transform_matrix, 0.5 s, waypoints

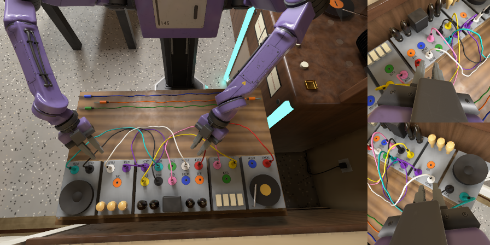R 639 -304 139, 50 39 -78, 63 -78 1, 22. L 634 53 144, 48 -43 -76, -73 -68 -8, 22. Base. Camera 798 -12 802, -37 2 -93, 3 100 2
right matrix: 0.601 0.625 0.498 0.639 0.491 -0.780 0.387 -0.304 0.631 0.012 -0.776 0.139; gripper: 0.022
left matrix: 0.484 -0.729 0.485 0.634 -0.595 -0.680 -0.429 0.053 0.642 -0.080 -0.762 0.144; gripper: 0.022
base: 0.000 0.000 0.000

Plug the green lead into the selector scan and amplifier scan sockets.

right matrix: 0.524 0.849 0.071 0.533 0.849 -0.527 0.040 -0.360 0.072 0.039 -0.997 0.196
left matrix: 0.399 -0.860 0.318 0.526 -0.915 -0.394 0.082 0.146 0.055 -0.323 -0.945 0.196
